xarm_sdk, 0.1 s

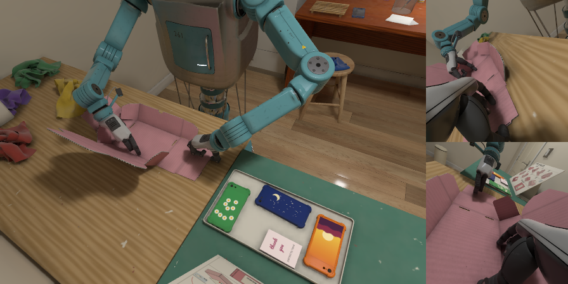R 537 -18 16, -15 6 -99, 42 91 -1, 49, tips 14 2 124, 15 88 124, 6 43 74. L 461 230 -1, 1 -8 -100, -8 99 -8, 27, tips 17 -17 107, 17 -74 108, 7 -43 74. Base. Camera 879 545 664, -56 -36 -75, -48 87 -6
right.set_servo_cartesian([537.2, -17.7, 15.9, -179.5, -9.3, 155.1])
right.set_gripper_position(432)
right.move_thumb(14.2, 1.9, 123.6)
right.move_index(14.7, 88.0, 123.8)
right.move_middle(5.9, 43.3, 74.5)
left.set_servo_cartesian([460.9, 230.0, -0.8, -175.3, 0.3, -175.4])
left.set_gripper_position(243)
left.move_thumb(16.5, -16.6, 107.3)
left.move_index(16.8, -74.5, 107.7)
left.move_middle(6.6, -43.5, 73.9)
base.move(0.0, 0.0, 0.0)

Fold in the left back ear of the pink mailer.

right.set_servo_cartesian([533.8, -20.8, -3.1, -179.9, -10.0, 155.4])
right.set_gripper_position(431)
right.move_thumb(13.2, 4.8, 123.6)
right.move_index(14.7, 93.4, 123.9)
right.move_middle(5.7, 43.4, 74.8)
left.set_servo_cartesian([461.5, 223.4, -2.7, -174.9, 0.1, -175.6])
left.set_gripper_position(111)
left.move_thumb(16.7, -21.4, 105.3)
left.move_index(16.8, -74.4, 107.7)
left.move_middle(6.6, -43.5, 74.0)
base.move(0.0, -0.1, 0.0)
